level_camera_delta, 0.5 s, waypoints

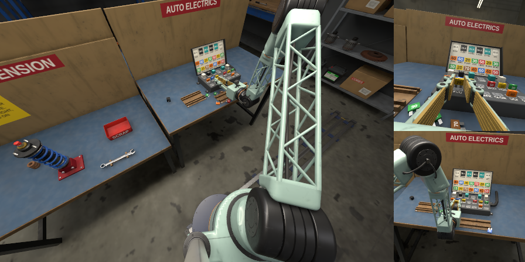R 176 641 952, -54 11 83, 84 0 55, 28. Base. Camera 1585, 0 82 57, 100 0 0

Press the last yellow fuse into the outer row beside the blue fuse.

R500507501500499500490 B500500500
